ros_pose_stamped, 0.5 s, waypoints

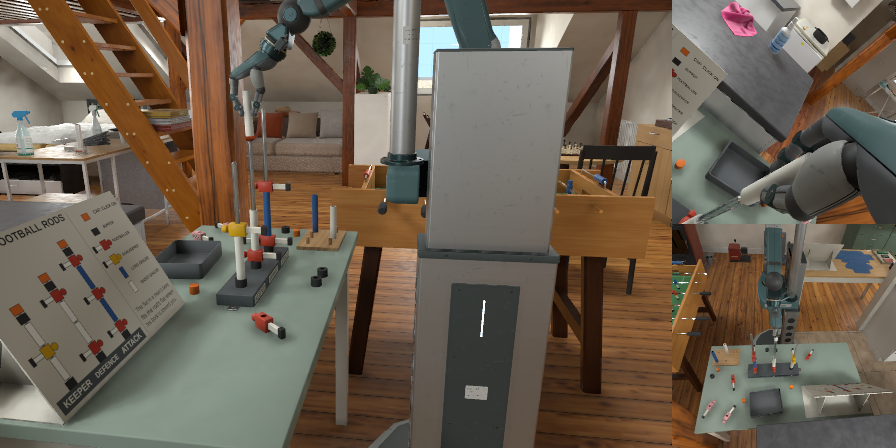R 69 538 429, 0 0 -100, 4 100 0, 11, tips 16 34 124, 21 61 125, 4 58 126. Base. Camera -1102 175 504, 95 13 -28, 13 -99 0
pose: {position: {x: 0.0690, y: 0.5377, z: 0.4285}, orientation: {x: 0.020, y: 1.000, z: 0.002, w: 0.002}}
gripper: {position: 0.0110}
thumb: {thumb_x: 0.0162, thumb_y: 0.0336, thumb_z: 0.1244}
index: {index_x: 0.0207, index_y: 0.0615, index_z: 0.1250}
middle: {middle_x: 0.0040, middle_y: 0.0577, middle_z: 0.1259}
base: {forward: 0.0000, left: 0.0000, turn_left: 0.000}

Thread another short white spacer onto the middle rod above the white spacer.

pose: {position: {x: 0.0710, y: 0.5380, z: 0.4185}, orientation: {x: 0.022, y: 1.000, z: -0.001, w: 0.003}}
gripper: {position: 0.0000}
thumb: {thumb_x: 0.0152, thumb_y: 0.0466, thumb_z: 0.1204}
index: {index_x: 0.0203, index_y: 0.0540, index_z: 0.1227}
middle: {middle_x: 0.0046, middle_y: 0.0511, middle_z: 0.1229}
base: {forward: 0.0005, left: 0.0000, turn_left: 0.001}
